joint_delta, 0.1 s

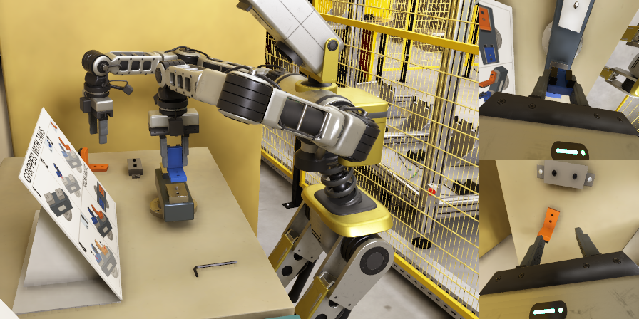R joints 100 40 -93 68 -91 97 9, 557 -307 121, 4 -12 -99, -30 94 -13, 60. L joints 114 17 -99 97 -67 86 -15, 396 12 147, -1 0 -100, -100 3 1, 36. Torso joints 360. Base. Camera 607 1196 611, -28 -89 -36, -96 29 3

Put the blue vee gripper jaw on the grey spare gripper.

R465459513315521480593500 L485503490516476480495464
